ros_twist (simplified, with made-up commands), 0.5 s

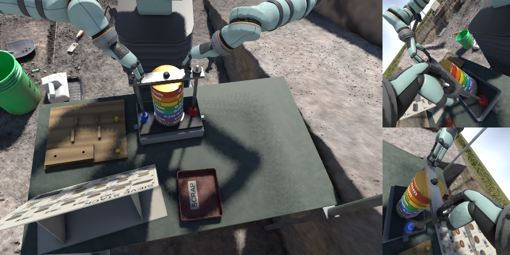R 439 -43 1034, 0 0 -100, 62 78 0, 19, tips 13 27 103, 20 60 105, 3 57 104. L 415 154 1033, 0 -1 -100, 5 100 -1, 41, tips 13 -13 104, 18 -66 105, 3 -66 105. Base. Camera 900 89 1587, -46 6 -89, 4 100 4

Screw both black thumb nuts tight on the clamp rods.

right_twist: {linear: {x: -0.002, y: 0.003, z: 0.001}, angular: {x: 0.01, y: 0.00, z: -0.72}}
right_gripper: {position: 0.004}
right_thumb: {thumb_x: 0.000, thumb_y: 0.000, thumb_z: 0.000}
right_index: {index_x: 0.000, index_y: 0.000, index_z: 0.000}
right_middle: {middle_x: 0.001, middle_y: -0.002, middle_z: 0.001}
left_twist: {linear: {x: 0.000, y: 0.000, z: 0.000}, angular: {x: 0.00, y: 0.00, z: 0.00}}
left_gripper: {position: 0.041}
left_thumb: {thumb_x: 0.000, thumb_y: 0.000, thumb_z: 0.000}
left_index: {index_x: 0.000, index_y: 0.000, index_z: 0.000}
left_middle: {middle_x: 0.000, middle_y: 0.000, middle_z: 0.000}
cmd_vel: {linear: {x: 0.000, y: 0.000}, angular: {z: 0.000}}
